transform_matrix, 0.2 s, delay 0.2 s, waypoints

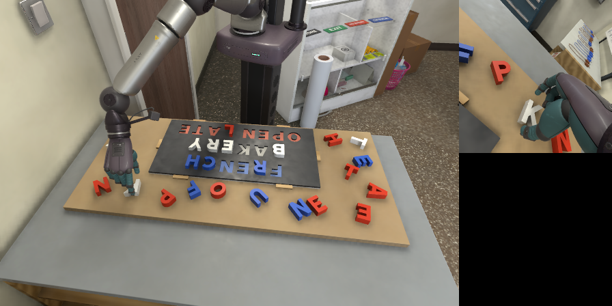R 744 -14 61, 0 0 -100, 82 57 0, 44, tips 15 6 125, 15 87 126, 7 43 74, -10 41 66, -21 39 60. Base. Camera 1029 491 682, -60 -36 -71, -50 86 -2
matrix: -0.570 0.821 -0.002 0.744 0.821 0.570 0.002 -0.014 0.003 -0.001 -1.000 0.061; gripper: 0.044; thumb: 0.015 0.006 0.125; index: 0.015 0.087 0.126; middle: 0.007 0.043 0.074; ring: -0.010 0.041 0.066; little: -0.021 0.039 0.060
base: 0.000 0.000 0.000

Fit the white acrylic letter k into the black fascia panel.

matrix: -0.556 0.831 0.003 0.745 0.831 0.556 -0.003 -0.015 -0.004 0.001 -1.000 0.046; gripper: 0.038; thumb: 0.015 0.010 0.125; index: 0.015 0.083 0.126
base: 0.000 0.001 0.000
